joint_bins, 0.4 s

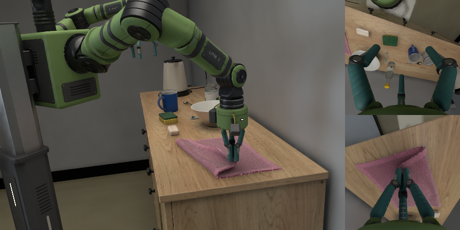R joints 48 118 -85 106 101 -54 -78, 196 -578 843, 0 0 -100, -89 45 0, 6. L joints 114 9 -93 73 -67 97 -115, 487 -7 1090, 0 0 -100, 0 100 0, 102. Torso joints 692. Camera -516 -938 1197, 76 60 -27, 60 -80 -8

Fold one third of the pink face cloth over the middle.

131 125 114 113 135 136 110 12 128 128 128 128 128 128 128 255 128
